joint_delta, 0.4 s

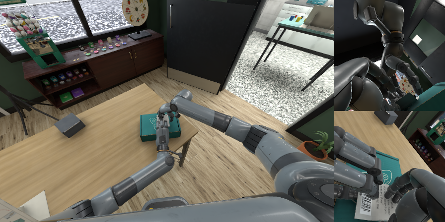R joints 40 34 -54 86 61 -54 -16, 586 -49 99, -4 -7 -100, 46 88 -8, 44, tips 17 16 123, 26 75 125, 6 78 124, -15 78 121. L joints 9 12 -60 88 88 63 -74, 530 -30 111, 89 -1 -46, -46 -1 -89, 20, tips 17 -27 124, 25 -64 124, 6 -63 124, -14 -62 121. Torso joints 786. Base. Head -6 50. Camera 124 -8 736, 63 -6 -77, -10 -100 0

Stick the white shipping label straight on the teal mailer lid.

R502494493488498497500505t500500500i501509500m500500500r500500500 L497501500507501499495499t501499499i500500501m500499500r500498501 B500500500
